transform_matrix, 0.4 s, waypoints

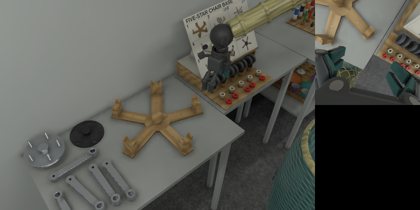R 585 -214 201, 0 0 -100, 0 -100 0, 112. Camera 129 644 1033, 48 -52 -71, -76 -65 -4
matrix: 1.000 0.000 -0.001 0.585 0.000 -1.000 0.000 -0.214 -0.001 0.000 -1.000 0.201; gripper: 0.112

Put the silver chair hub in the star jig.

matrix: 0.969 0.249 0.000 0.622 0.249 -0.969 0.001 -0.061 0.000 0.000 -1.000 0.202
